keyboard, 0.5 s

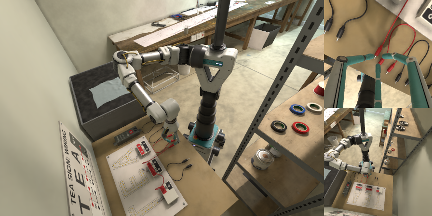R -19 795 479, 0 100 0, -53 0 85, 25, tips 0 -19 199, 17 10 200, -16 10 199. Base. Camera 835, -8 72 69, 99 11 0

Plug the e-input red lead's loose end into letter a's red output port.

> a9 f21 s9 q1 x1
